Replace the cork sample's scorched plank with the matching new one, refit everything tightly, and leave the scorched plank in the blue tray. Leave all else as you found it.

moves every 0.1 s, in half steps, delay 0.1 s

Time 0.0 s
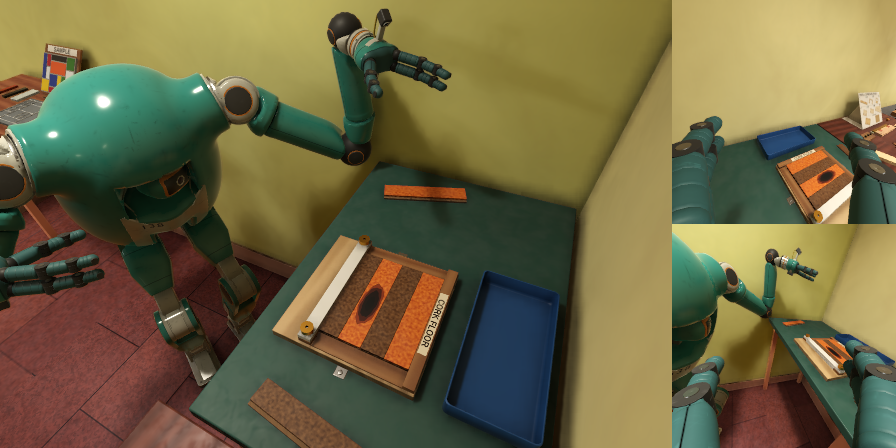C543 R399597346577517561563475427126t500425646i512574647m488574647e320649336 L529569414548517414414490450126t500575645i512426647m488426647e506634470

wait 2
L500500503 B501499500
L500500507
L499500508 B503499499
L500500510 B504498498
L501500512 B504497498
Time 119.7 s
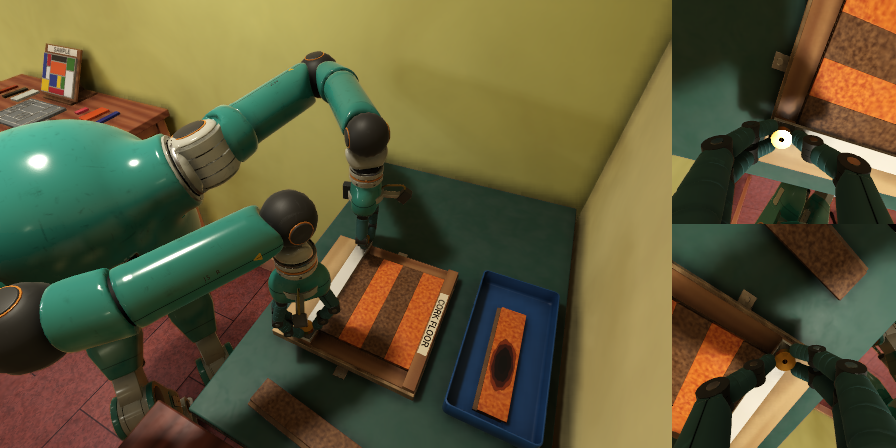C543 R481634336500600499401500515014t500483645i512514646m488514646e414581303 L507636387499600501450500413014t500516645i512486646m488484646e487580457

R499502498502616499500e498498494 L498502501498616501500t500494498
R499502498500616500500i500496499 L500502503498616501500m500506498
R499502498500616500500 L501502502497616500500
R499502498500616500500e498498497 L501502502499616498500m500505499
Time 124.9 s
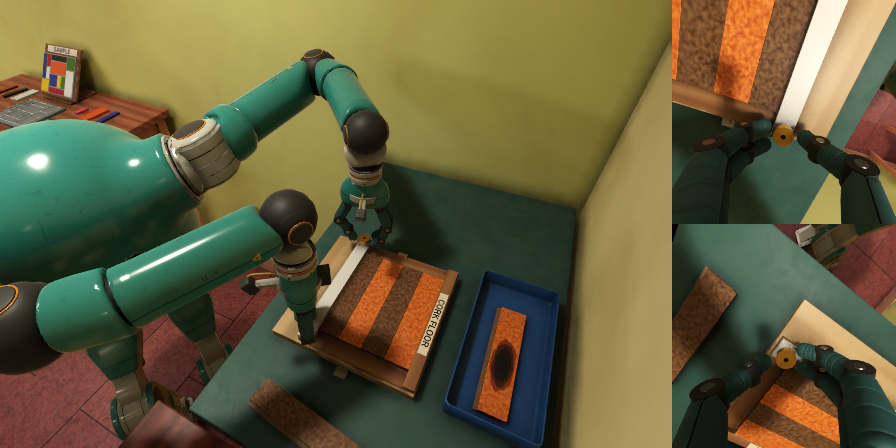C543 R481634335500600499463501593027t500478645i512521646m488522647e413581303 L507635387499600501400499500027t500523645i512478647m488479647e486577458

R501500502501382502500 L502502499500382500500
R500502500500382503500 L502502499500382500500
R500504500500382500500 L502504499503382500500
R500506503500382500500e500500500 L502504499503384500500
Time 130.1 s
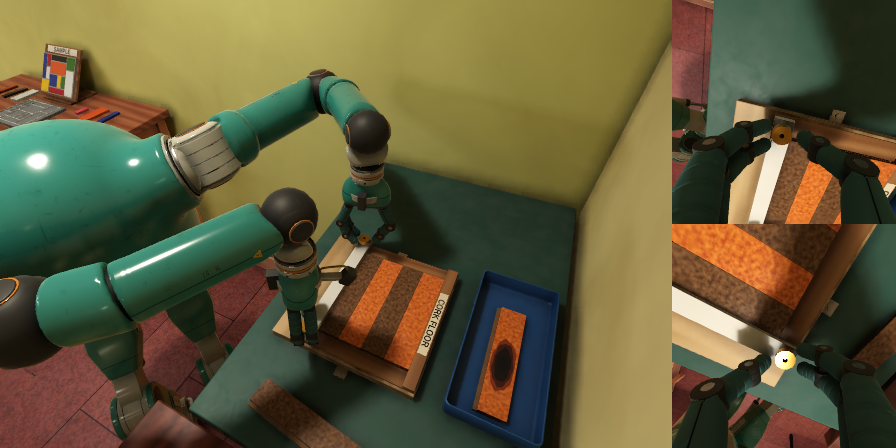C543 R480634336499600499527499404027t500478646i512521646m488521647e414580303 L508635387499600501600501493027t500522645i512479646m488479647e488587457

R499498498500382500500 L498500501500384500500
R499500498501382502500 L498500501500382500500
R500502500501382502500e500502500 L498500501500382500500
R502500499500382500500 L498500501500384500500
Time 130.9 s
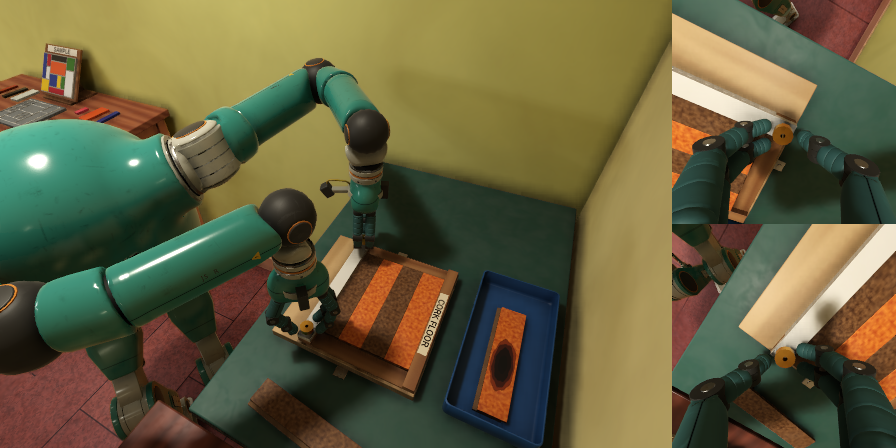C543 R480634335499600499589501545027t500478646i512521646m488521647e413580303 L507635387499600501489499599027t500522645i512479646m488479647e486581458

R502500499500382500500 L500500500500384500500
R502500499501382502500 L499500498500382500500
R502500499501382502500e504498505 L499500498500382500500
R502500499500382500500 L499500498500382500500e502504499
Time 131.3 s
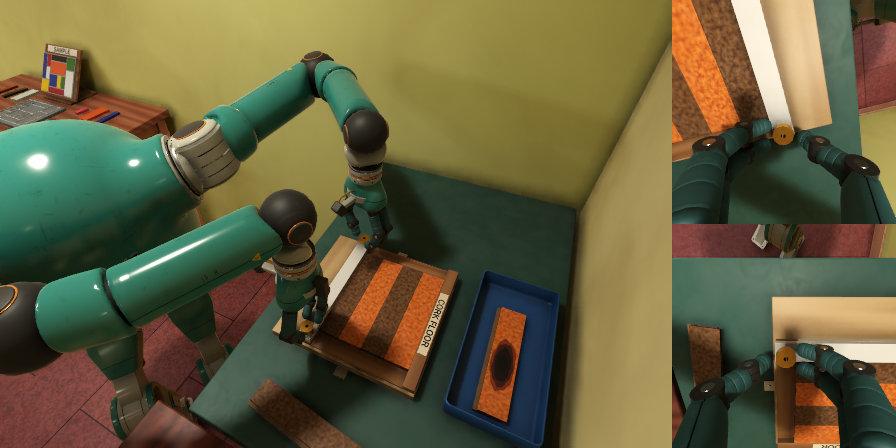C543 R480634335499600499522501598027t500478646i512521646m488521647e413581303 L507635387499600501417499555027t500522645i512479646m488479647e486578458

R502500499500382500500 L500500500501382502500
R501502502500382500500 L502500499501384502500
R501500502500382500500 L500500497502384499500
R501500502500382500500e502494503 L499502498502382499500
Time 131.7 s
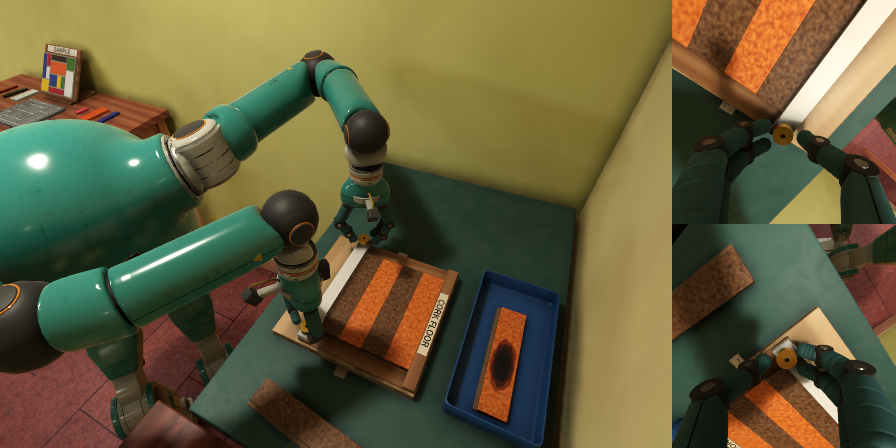C543 R481634335500600499438501579027t500478646i512521646m488521647e414582303 L507635387499600501404499472027t500522645i512479646m488479647e486577458

R501502502500384503500 L500504500500382500500e502512499
R501504502500384500500 L502504499500384500500e504520499
R500506503500382500500t500502500i500499500m500498500 L502504499500384500500t500499500i500501500m500502500
R500504500500410500500t500505500i500496500m500495500 L502504499502412499500t500496500i500505500m500505500
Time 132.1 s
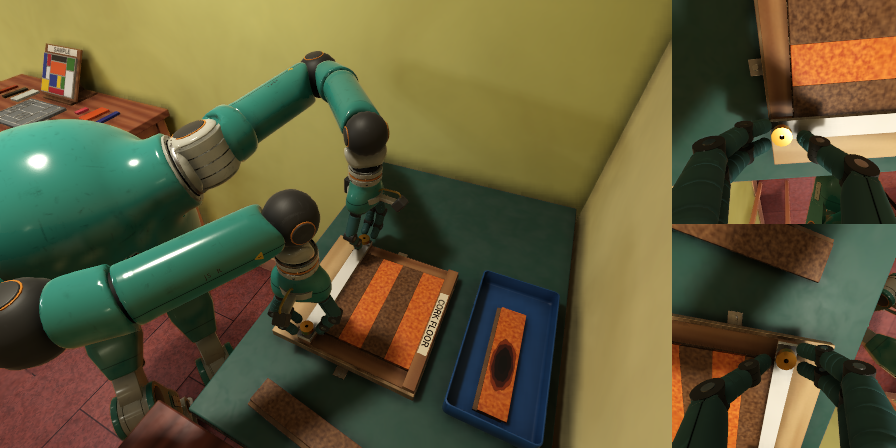C543 R481635336500600499400500503027t500478646i512521646m488521647e414581304 L507635387499600500460500408027t500522645i512479646m488479647e486579458

R500502500500452500500t500505500m500495500 L500502500502452499500m500505500
R500500500500480500500t500504500i500496500m500495500 L500500500500480500500t500496500i500505500m500505500
Rt500502499i500499500m500499499 Lt500499500i500501500m500502500
Rt500504498i500498499m500497498 Lt500497499i500502499m500503499
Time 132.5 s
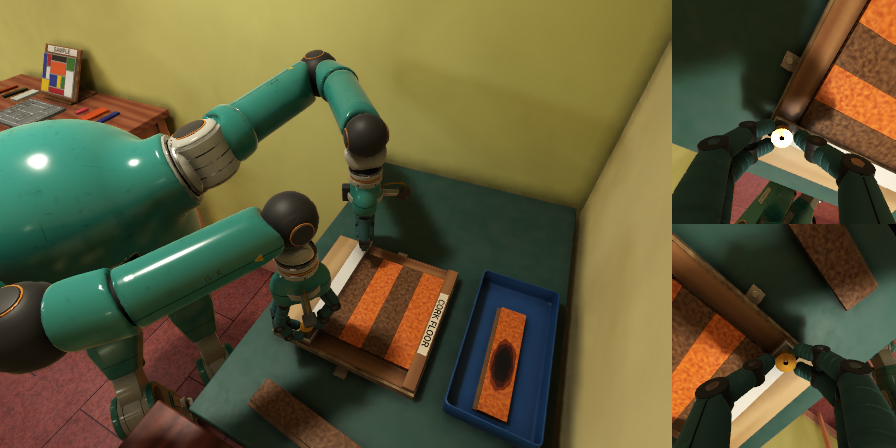C543 R481635336500600499405499470018t500482646i512517646m488517647e414582304 L507636387499600501493501400018t500518645i512483647m488483647e486578458

Ri500499500m500497499 Lt500494498i500505498m500506498
R500500500500502500500t500504499i500499500 L500500500500502500500t500493497m500507497
R500498500500536500500i500499500m500496499 L500500500500536500500t500493498i500506499m500507498
R500498500500582500500 L500500500500582500500m500507498
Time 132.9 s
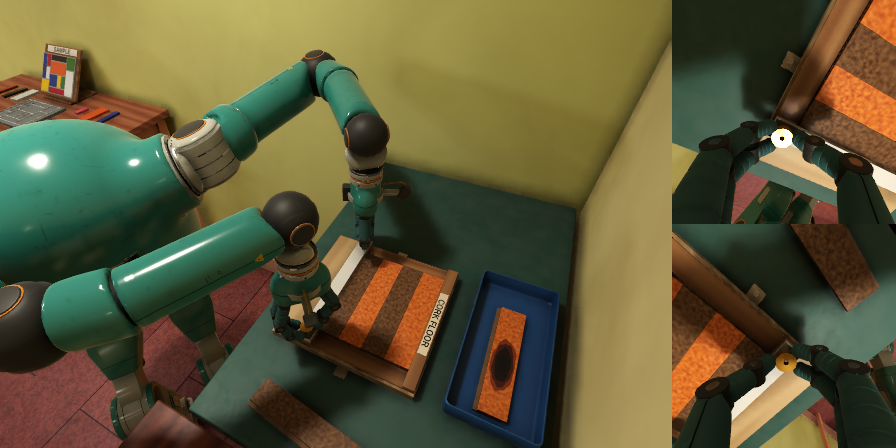C543 R481635336500600499401500488016t500483645i512516646m488517647e414582304 L507636387499600501474501403014t500516644i512485646m488485646e486578458

R499500498500610500500t500504499i500498500e499498498 L498498501498608501500i500505498
R499500498500616500500t500505498i500498499m500495498 L498500501498616501500i500505498
R499500498499618498500t500506498i500497499 L498500501500618500500
R499500498499618498500m500494499e499496498 L498498501500618500500e502506499
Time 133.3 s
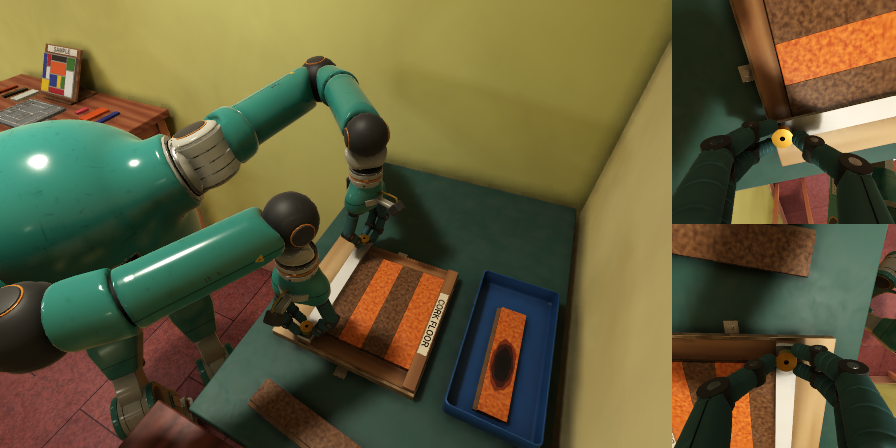C543 R481635335500600499420501560015t500484645i512516646m488516646e414582303 L507636387499600501415500447014t500517645i512486646m488485647e487582458

R499498498500618500500t500507498i500496499 L500500500500618500500
R500498500500618500500t500507497m500493498 L501500502498618501500
R500500500500620500500t500506498m500494498 L501500502498618501500
R500500500499620498500t500505498i500497499m500495498e498496497 L501500502497616500500
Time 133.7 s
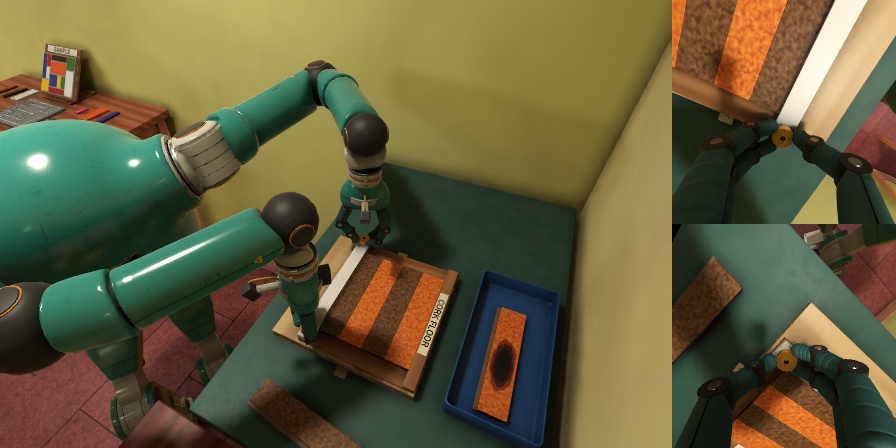C543 R480635335499600499496501600014t500484645i512516646m488516647e414582303 L507636387499600501405498532014t500517645i512486646m488485647e487585458

R498500501499618498500t500506498m500495498 L501498502499616498500
R500498500499618498500t500507497i500496498m500494498 L501498502500618500500e503510498
R500500500500618500500 L503500500500618500500
R500500500500618500500t500508497i500495499e501494502 L503500500500618500500
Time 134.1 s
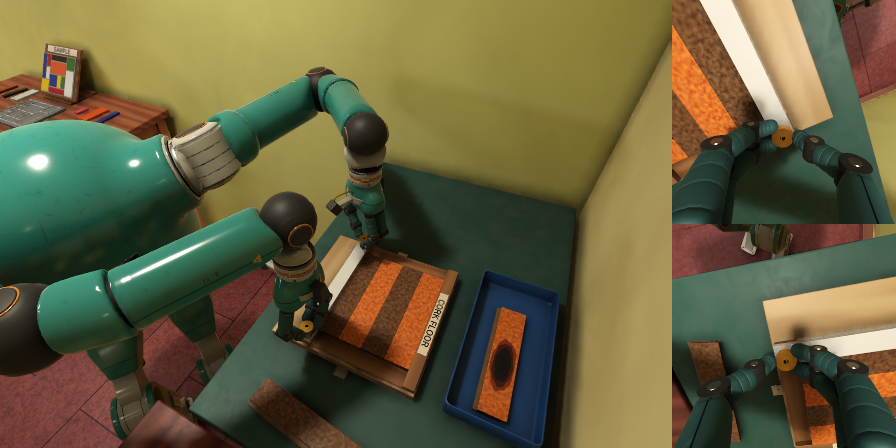C543 R480635335499600499574501567014t500484645i512515646m488516646e413582303 L507636387499600501463499593014t500517645i512486646m488485647e487588458

R501498502499618498500m500494498 L503500500500618500500
R503500500499618498500 L503500500498618501500
R502500499499618498500 L503498500498618501500e498494501
R502500499499618498500 L502498499500618500500e498474501
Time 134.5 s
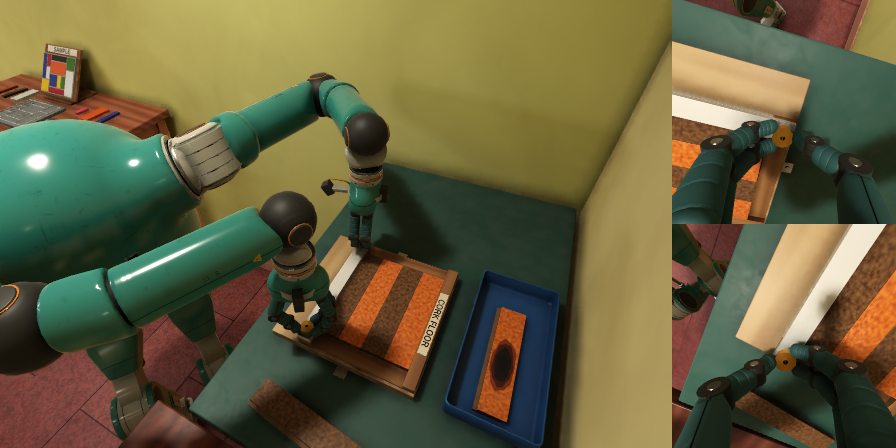C543 R480635336499600499599501486014t500484645i512514646m488515646e413581303 L507636388499600501549500587014t500517645i512485646m488485647e487589458

R502500499499618498500 L503500498499616498500
R502498499500620500500i500497498e497494500 L503500498498616501500
R502500499500620500500 L502498499498618501500
R502500499499618498500 L500498497499618498500
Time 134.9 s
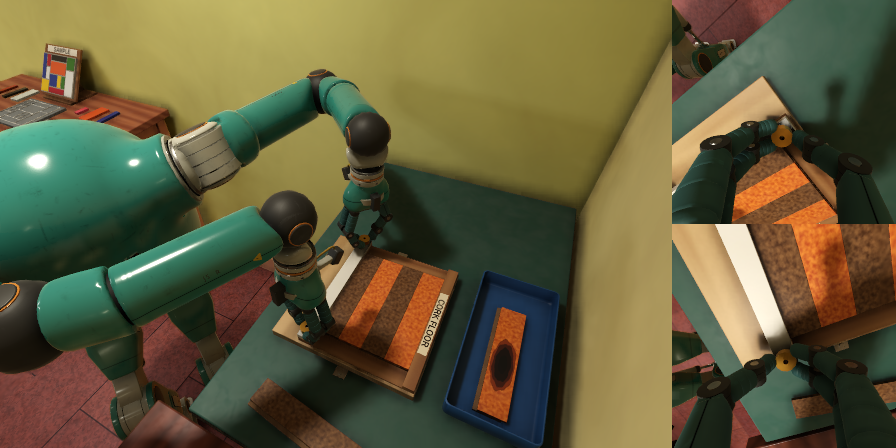C543 R480635336499600499551500414014t500484645i512515646m488515646e413580303 L508636387498600501598501519014t500516645i512485646m488485647e488589457

R502498499499618498500 L500500497499618498500e502504499
R502498499500618500500e500494503 L500500497500618500500e498478501
R502500499500618500500t500509497 L499498498500618500500
R502498499499616498500t500508497 L499498498500616500500i500504499m500506498
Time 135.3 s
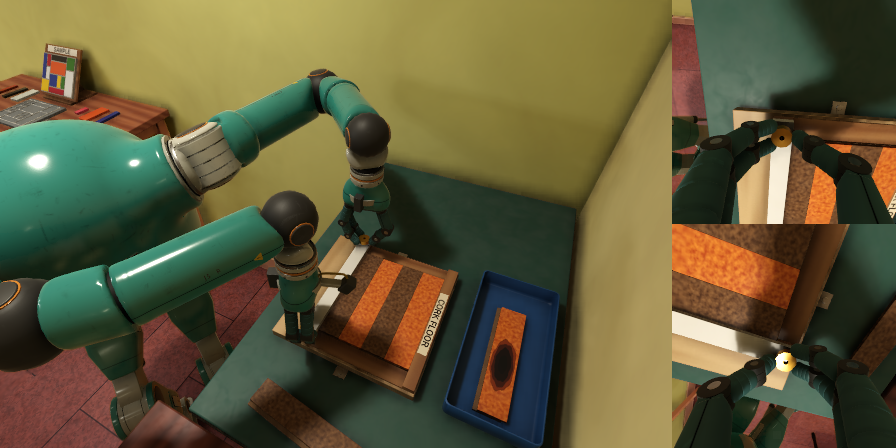C543 R481635336500600499467499406014t500484645i512515645m488515646e414580304 L508636387499600501577501436014t500516645i512485646m488485647e488588457

R502498499499590498500t500503499i500498500m500498500 L499500498498588501500t500497499i500502499m500503499e502506499
R500498497500550500500t500499500i500501500m500501500 L499498498500548500500t500501500i500499500m500499500
R499500498500520500500t500498500i500502500m500501500 L500498500500520500500t500502500i500498500m500498500
R500500500t500497500i500503500m500503500 Lt500503500i500497500m500497500
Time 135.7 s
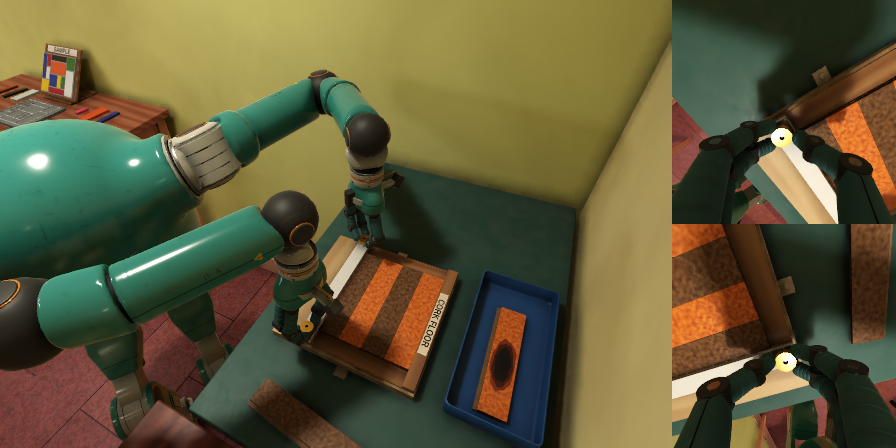C543 R481635336500600499429499429017t500482646i512516646m488517647e414580303 L507636387499600501543501410017t500518645i512483646m488483647e488589457

Rt500496500i500504500m500504500 L500500500t500504500i500496500m500496500
Lt500503500
Rm500503500 Lm500496500
R500500500500494500500t500499500i500502501 L500500500500494500500t500501500m500498500
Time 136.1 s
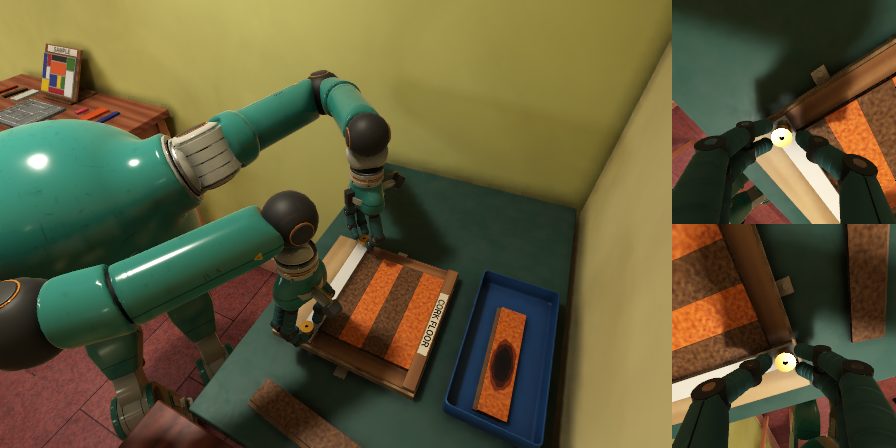C543 R481635336500600499429499429024t500478646i512519646m488521647e414580304 L507636387499600501543501410025t500521645i512480646m488479647e488589457

R498498501500456500500t500499500i500502501 L500498500500456500500t500501500i500499500
R498496501501410502500e501496502 L501496502500412500500
R498496501501388502500 L501496502502388499500
R498496501500384500500i500501500 L501496502503384500500
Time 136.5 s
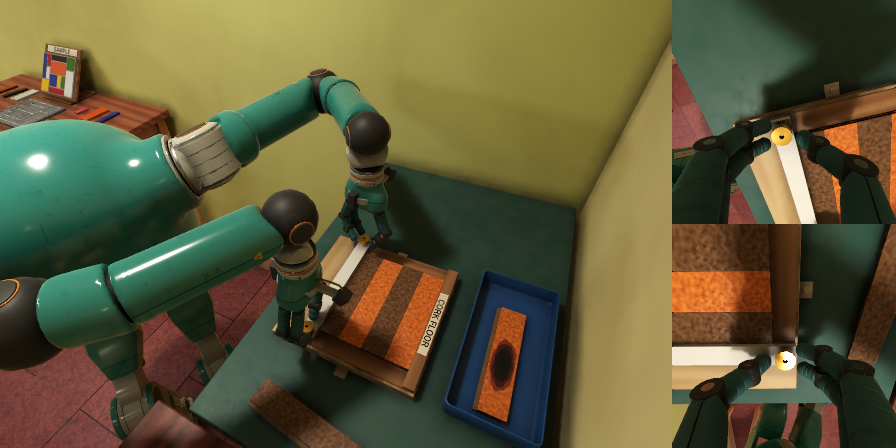C543 R481634336500600499477499403026t500477646i512521647m488522647e414580304 L508635387499600501583501445026t500522645i512479647m488478647e488587457

R497498500500382500500e499498498 L501496502501382502500e495482504
R499498498500382500500 L501498502500382500500
R500500500500382500500 L498500501502382499500
R498500501498382501500 L498502501502384499500
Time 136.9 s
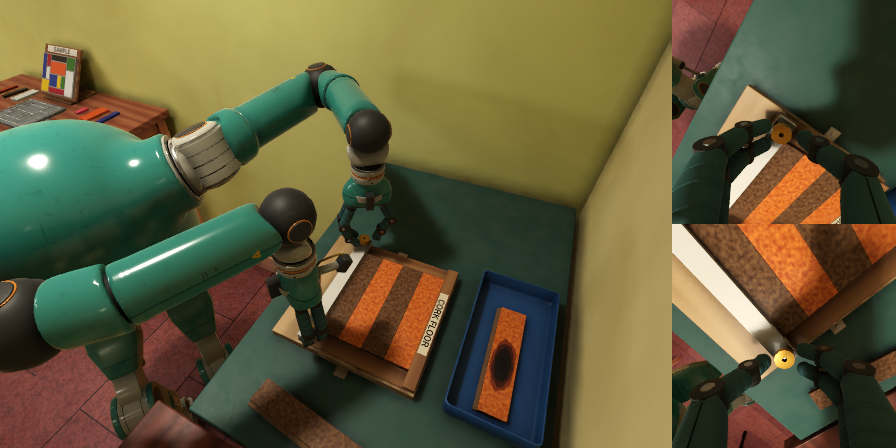C543 R480634336500600499560499420027t500477646i512522647m488522647e413580303 L508635387499600501596501529026t500522645i512479647m488478647e487584458

R497500500498382501500e500498500 L498500501500384500500e494482502
R499500498501382502500 L498500501500382500500
R500500497501382502500 L498500501501382502500
R500502497501382502500e499500498 L500500500500382500500
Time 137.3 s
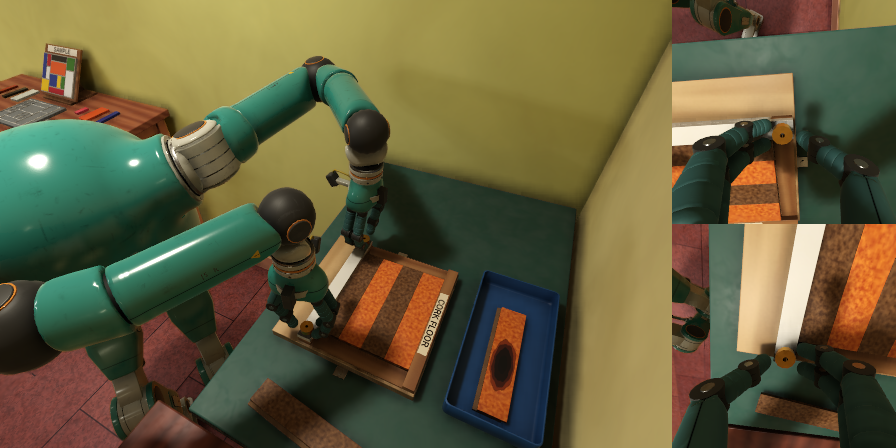C543 R480634336500600499600500496027t500477646i512522647m488522647e413581303 L507635387499600501539500592026t500522645i512479647m488478647e486581458

R502502499500382500500 L498500501500382500500
R502498499500382500500 L497500500500382500500
R500500500500382500500 L499500498503382500500e500480497
R502500499500382500500 L499500498503384500500e503500500
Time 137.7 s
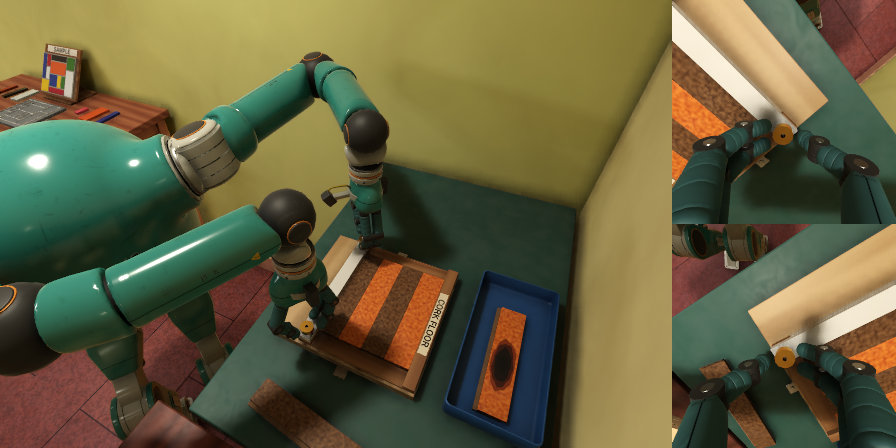C543 R480634335500600499567501574027t500477646i512522647m488522647e413581302 L507635387499600501454499589026t500522645i512479647m488478647e486578458

R502500499498382501500 L500500500500384500500
R503500500500382503500 L500500500500382500500
R501500502501382502500e498494501 L499500498500382500500
R502500499500382500500 L499500498502382499500
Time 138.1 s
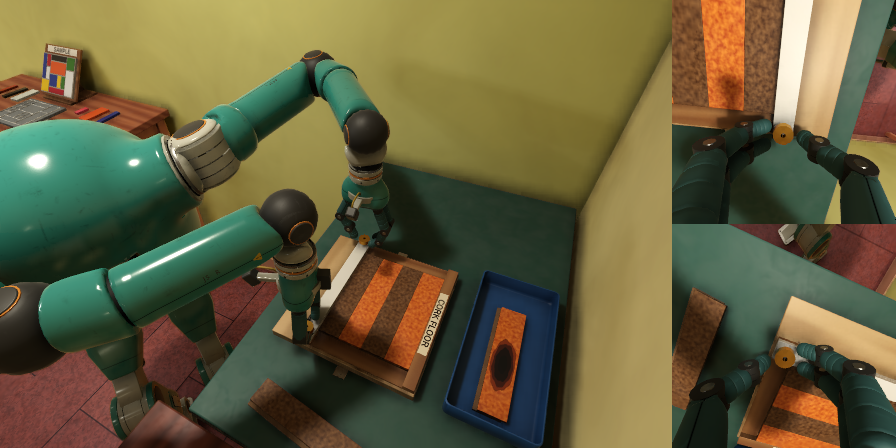C543 R481634335500600499485501599027t500477646i512522647m488522647e413581303 L507635387499600500402499521026t500522645i512479647m488478647e486578458

R502500499500382500500 L499500498503382500500e506514498
R501500502500382500500 L500500497500382500500
R501502502500382500500 L502502499500382500500
R500504500498382501500 L500504500500384500500
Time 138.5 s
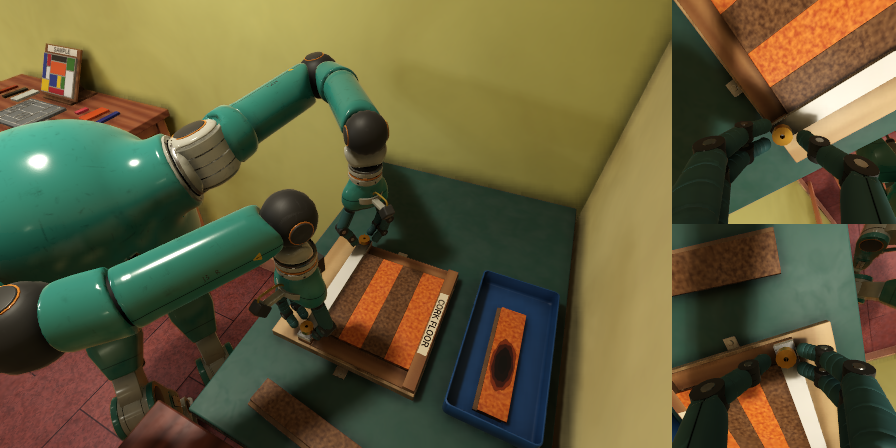C543 R481634335500600499409500541027t500477646i512522647m488522647e413582303 L507635387499600501429500430026t500522645i512479647m488478647e486578458

R500504500498382501500e504498505 L502504499502384499500
R500504503501386502500t500504500i500497500m500496500 L502504499503386500500t500497500i500503500m500505499
R501502502501420502500t500505500i500495500m500494500 L502502499500420500500t500496500i500505500m500506499
R501500502500458500500t500505500i500495500 L502500499500458500500t500496500
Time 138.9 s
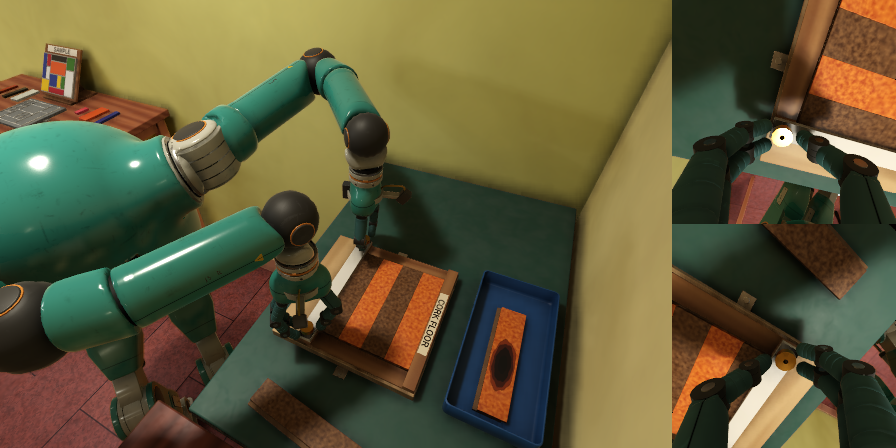C543 R481635336499600499403499477022t500480646i512519647m488519647e414582304 L507636387499600501486501401022t500520645i512481647m488482647e486577457

R498500501500484500500t500501500i500499500m500499500 L500500500500484500500t500501500i500501500m500501500
R500500500500496500500t500504498i500498499m500497498 Lt500498499i500501499m500502499
Rt500507497i500496498m500495497 Lt500495498i500503498m500505498
R500500500t500508497i500495498m500494498 Lt500493498i500505498m500506498
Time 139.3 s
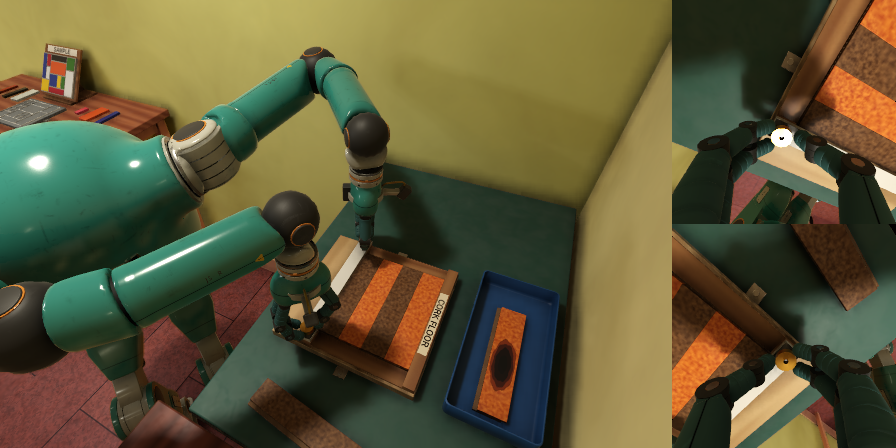C543 R481635336499600499405499470016t500483645i512517646m488516646e414582304 L507636387499600501493501400017t500517644i512483646m488483646e486576457

R500500500500506500500 L500500500500506500500t500497499i500502499m500503499
R499500498500544500500t500505498 L498500501500544500500t500497499i500502500m500504499e500498500
R499500498499590498500t500503499i500498500m500496499 L498500501500588500500
R499500498499612498500 L498500501500612500500i500503500
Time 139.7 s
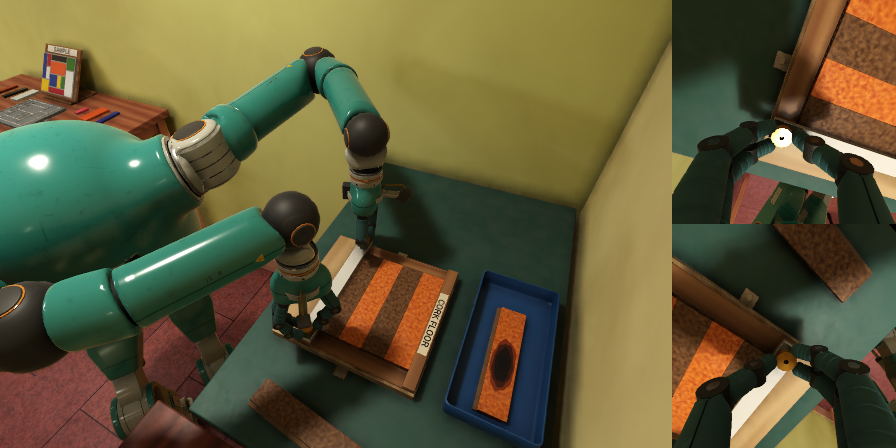C543 R481635336500600499400500503015t500484645i512516646m488516646e414582304 L507636387499600501461500408016t500517644i512484646m488484646e486577458

R499500498500618500500t500504499e499496498 L498500501498616501500t500496499i500503499m500504499
R499500498500618500500t500506498i500497499m500495498 L500500503498618501500t500495499
R500498500499618498500i500496499 L500500503497618500500i500504499m500505499
R500500500500618497500t500507497m500494498e499498496 L501500502499618498500t500494498e500512503
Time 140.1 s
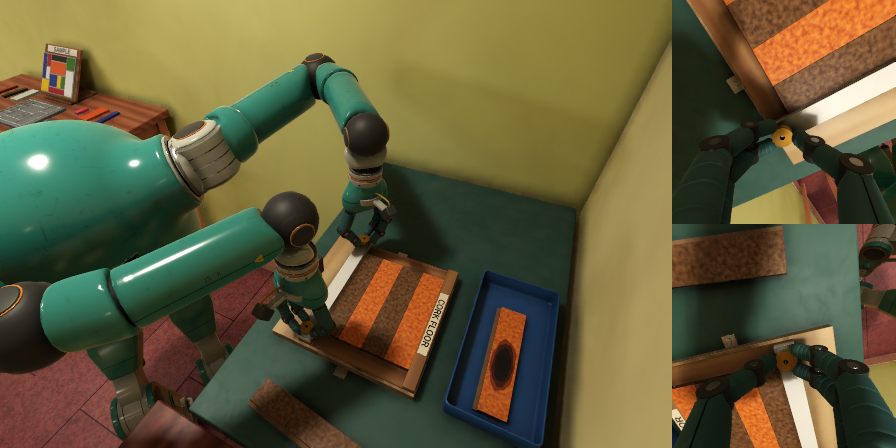C543 R481635335500600499447501585015t500484645i512516646m488516646e414582303 L507636387499600500402499481015t500517645i512485646m488485646e486581458

R499500498500618497500i500495498 L501500502500618500500t500493498i500504499m500505499
R500500500500618500500 L501500502500616500500i500504499
R500500500500620500500t500507498e501500502 L501500502498616501500t500492497m500506498
R498498501500618500500 L501500502498618501500e502510499
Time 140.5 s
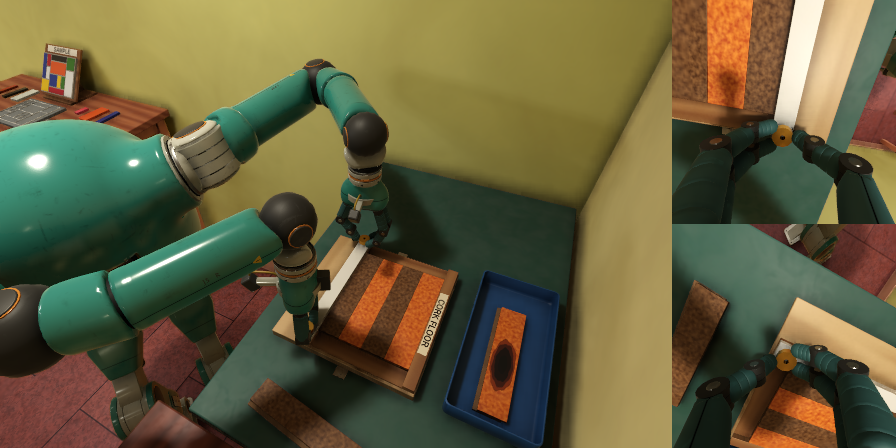C543 R480635335500600499532501595014t500484645i512515646m488515646e413582303 L507636387499600501423499563014t500517645i512485646m488485646e486584458

R500498500499618498500 L503500500500618500500
R500500500499618498500 L503500500499618498500
R501500502500618497500t500507498i500497499m500495499e498494497 L503500500497618500500
R501500502502618499500t500508497i500496499 L503500500500618500500
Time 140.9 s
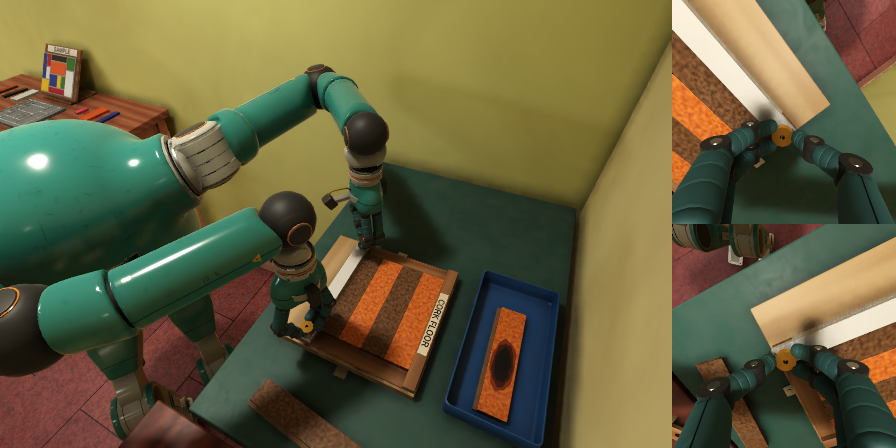C543 R480635336500600499589501546014t500483645i512515646m488515646e413581303 L507636388499600500489500599014t500517645i512485646m488485646e487587458

R500500500500618500500 L502500499500618500500
R501500502500620500500 L502500499500618500500e503506498
R501500502499618498500 L502500499498616501500
R501500502499618498500e497496500 L502500499500616500500
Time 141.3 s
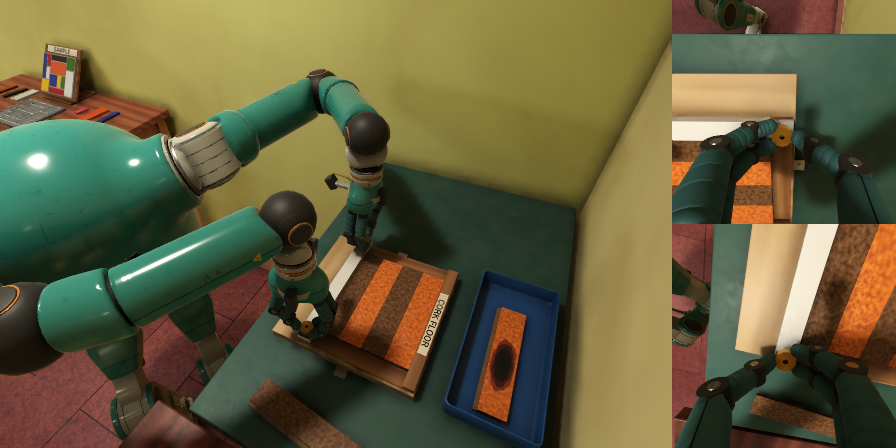C543 R480635336500600499592500460014t500484645i512515646m488515646e413581303 L507636388499600501569500573014t500516645i512485646m488485646e488589458

R503500500500618500500 L502500499500618500500e502492499
R502500499500618500500 L500500497498618501500e500482500
R502500499499618498500 L500500497498618501500
R502500499499620498500 L499500498499618498500
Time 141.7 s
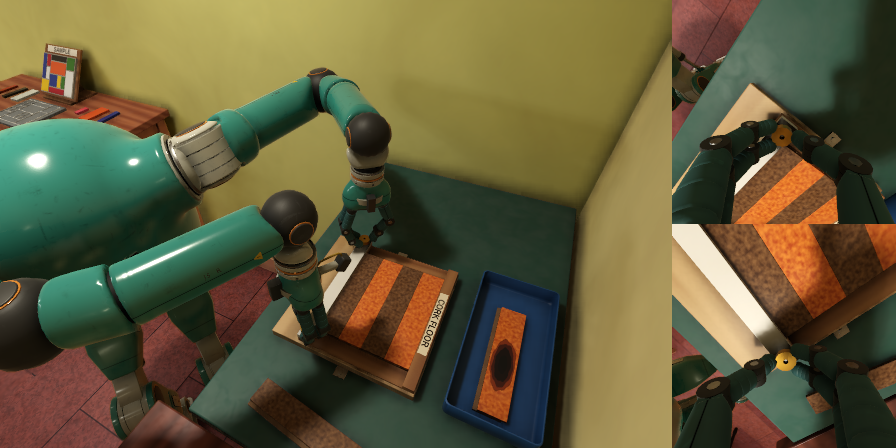C543 R480635336500600499528499404014t500484645i512515646m488515647e414580304 L508636387498600501600502493014t500516645i512485646m488485646e488588457

R502500499499618498500 L499500498499618498500e500506500
R502500499500618500500e498494501 L499500498498618501500
R502498499502614499500t500506498i500497499 L499498498498612501500t500494498m500504498
R502498499499580498500t500502499i500499499m500498499 L500500500500580500500t500498499i500502499m500502499
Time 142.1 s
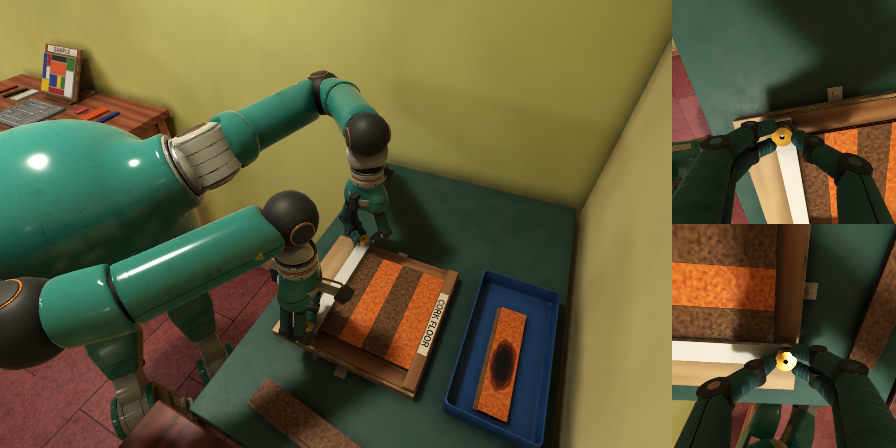C543 R481635336500600499444499417014t500484645i512515646m488516647e414580304 L507636387499600501560501420014t500516645i512485646m488485646e488590457

R500500500499542498500t500499500i500501500m500501500 L500500500500542500500t500501500i500499500m500499500
R500500500500516500500t500498500i500502500m500502500 L500500500500516500500t500502500i500498500m500498500
Rt500497500i500503500m500503500 Lt500503500i500497500m500497500
Rt500496500i500504500m500504500 Lt500503500i500497500m500497500
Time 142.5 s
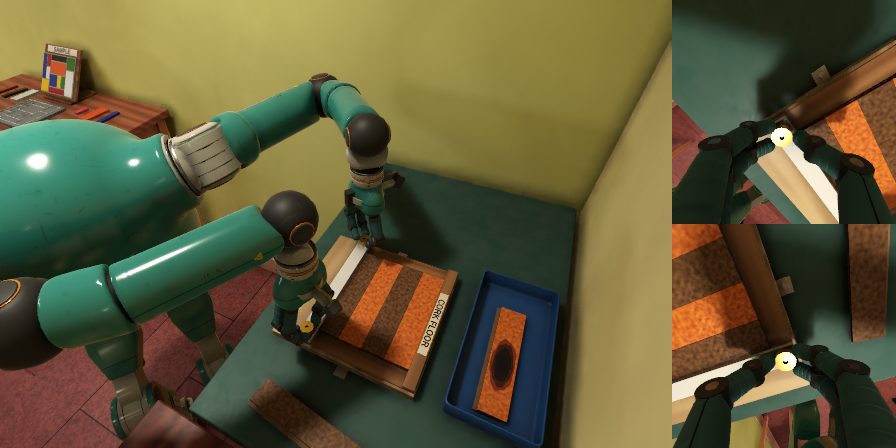C543 R481635336500600499429499429019t500481645i512517646m488518647e414580304 L507636387499600501543501410019t500519645i512483646m488482646e488590457

R500500500500500500500i500503500m500504500 Lt500502500i500497500
R500500500500494500500i500502500 L500498500500494500500i500497500m500497500
R498498501500456500500t500499500i500502501 L500498500500456500500t500502500
R498496501500410500500t500499500 L501496502500412500500
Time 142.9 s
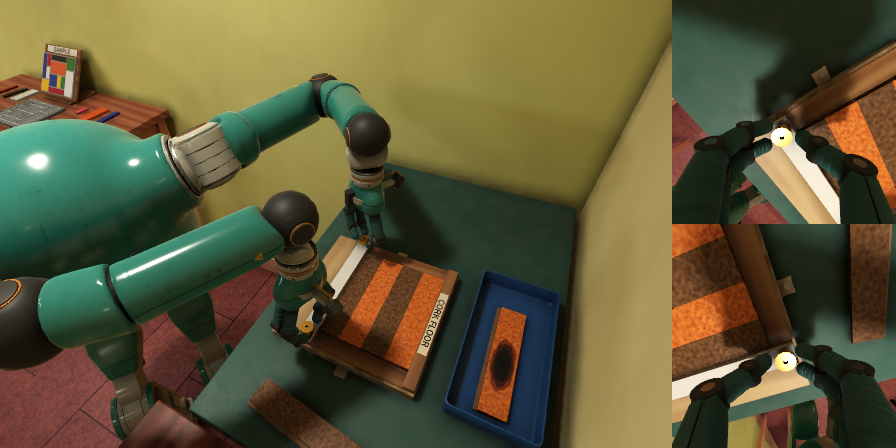C543 R481635336500600499439499420025t500478645i512520646m488521647e414580304 L507636387499600501555501416024t500521645i512479646m488479646e488590457

R498496501500388500500e503496500 L501496502502388499500
R497496500501384502500 L501496502502384499500
R499496498501382502500 L500496500500384500500t500501501
R499498498500382500500 L500498500500382500500e497484502
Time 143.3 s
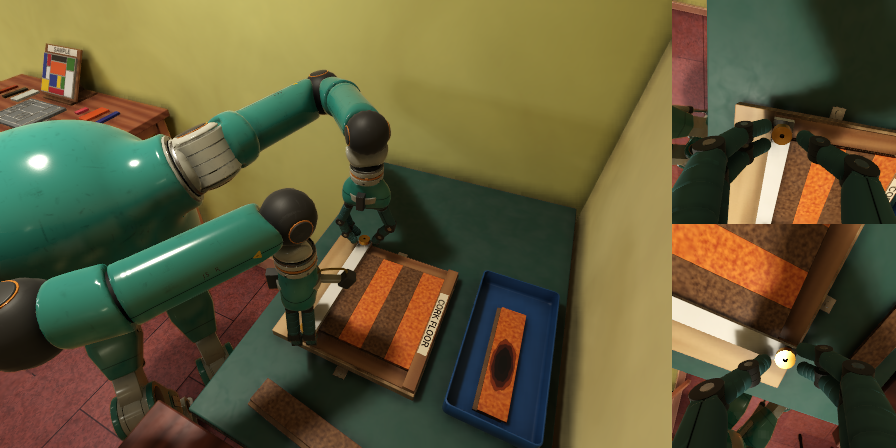C543 R480634336500600499520499402027t500478645i512521647m488521647e413580303 L508635387499600501599501486027t500522645i512479646m488478646e488588457

R498500501500382500500 L500500500501382502500
R499500498500382500500 L500500503501382502500
R499502498501382502500e499496498 L498500501502382499500
R499500498500382500500 L498500501502384499500
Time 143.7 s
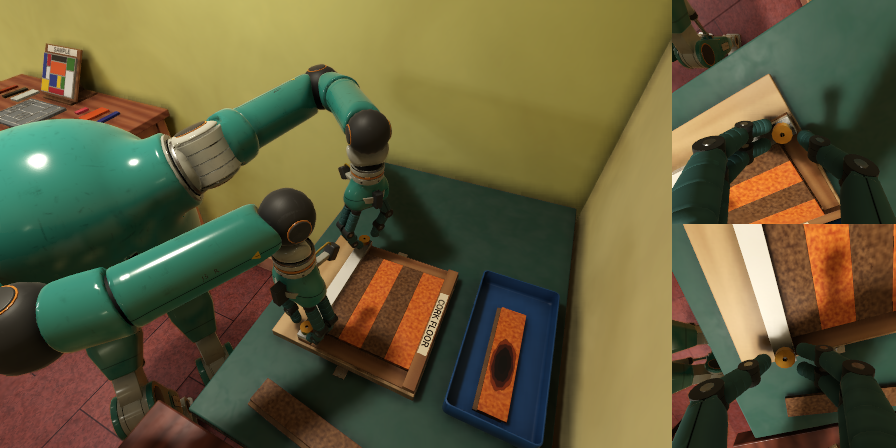C543 R480634336500600499593500464027t500478645i512521647m488521647e413580303 L507635387499600501566500575027t500523646i512479646m488478646e487585458

R500500500500382500500 L498500501500384500500e494482502
R502500499500382503500 L498500501500382500500
R502500499498382501500 L498500501501382502500
R502500499500382500500e499498498 L499500498501382502500
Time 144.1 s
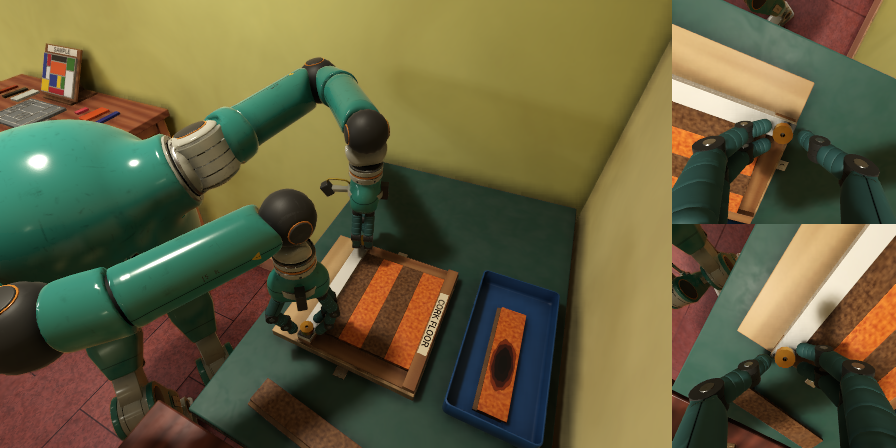C543 R480634336500600499592501539027t500478645i512521647m488521647e413581303 L507635388499600501496499600027t500523646i512479646m488478646e486582458

R500500497501382502500 L499500498502382499500
R500498497501382502500 L499500498502384499500
R500500500500382500500 L499500498500384500500e496480501
R501500502500382500500 L499500498500382500500
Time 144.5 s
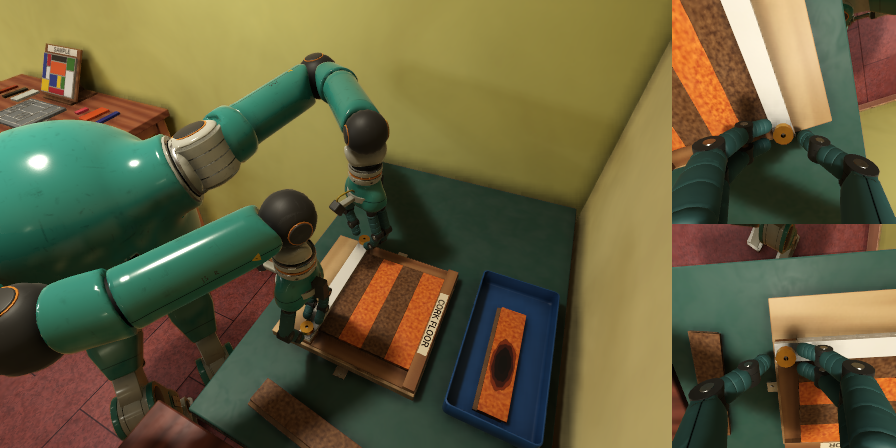C543 R480634335500600499518501598027t500478645i512521647m488521647e413581303 L507635387499600501414499551027t500523646i512479646m488478646e486578458

R503500500500382500500e501496504 L500500500502382499500e502506499
R503500500500382500500 L500500500500384500500
R502500499498382501500 L500500500500382500500
R500500500500382503500 L500500497501382502500
